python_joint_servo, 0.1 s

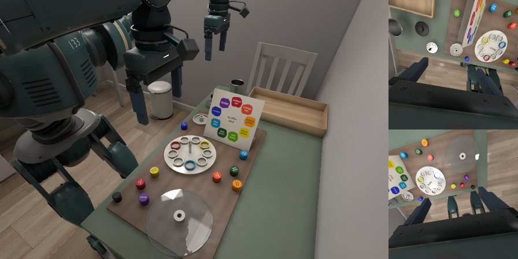R joints 117 8 -90 83 -64 97 -104, 416 31 338, 0 0 -100, 0 -100 0, 110. L joints -1 114 14 104 117 -96 19, 361 430 325, 0 0 -100, 0 -100 0, 110. Torso joints 369. Base. Camera 653 -244 566, -38 67 -64, 87 49 0
right.servo_j([2.037, 0.143, -1.575, 1.445, -1.118, 1.686, -1.813])
right.gripper.move(0.110)
left.servo_j([-0.021, 1.988, 0.250, 1.818, 2.035, -1.667, 0.329])
left.gripper.move(0.110)
torso.move(0.369)
base.move(0.000, 0.000, 0.000)

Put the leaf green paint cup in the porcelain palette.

right.servo_j([2.036, 0.142, -1.576, 1.445, -1.119, 1.685, -1.813])
left.servo_j([0.048, 1.957, 0.184, 1.804, 2.014, -1.666, 0.280])
